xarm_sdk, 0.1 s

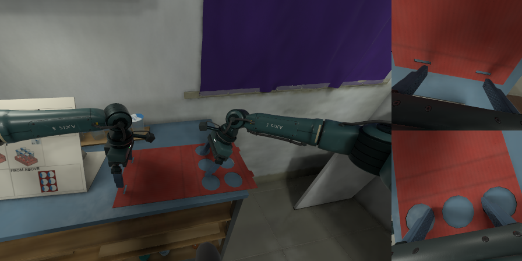R 506 -7 776, -9 45 -89, 98 21 0, 95. L 439 273 794, -5 17 -98, -98 -19 1, 110. Base. Camera 117 6 1206, 81 5 -59, 7 -100 0
right.set_servo_cartesian([505.9, -6.6, 776.1, 179.8, -27.6, 102.0])
right.set_gripper_position(731)
left.set_servo_cartesian([438.7, 273.2, 794.3, 179.2, 10.0, -79.3])
left.set_gripper_position(850)
base.move(0.0, 0.0, 0.0)

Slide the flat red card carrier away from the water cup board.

right.set_servo_cartesian([504.0, -44.5, 776.7, 180.5, -27.7, 101.4])
right.set_gripper_position(669)
left.set_servo_cartesian([438.6, 273.2, 794.3, 179.2, 10.0, -79.3])
base.move(-0.1, 0.1, 0.0)
